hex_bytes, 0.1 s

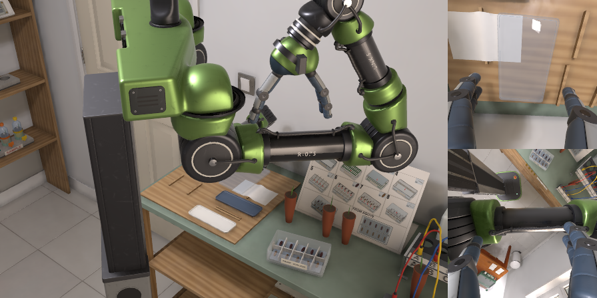R 128 483 894, 0 100 0, 98 0 21, 126, tips 0 -75 146, 12 74 147, -12 74 147. L 99 1185 1786, 0 100 0, -76 1 64, 126, tips 0 75 145, 12 -74 147, -12 -74 146. Base. Camera 2128, 0 54 84, 100 0 0

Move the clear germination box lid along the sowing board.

80080080080080080000080080080080080080080080080080380489B800800800000800800800800800800800800800800800800
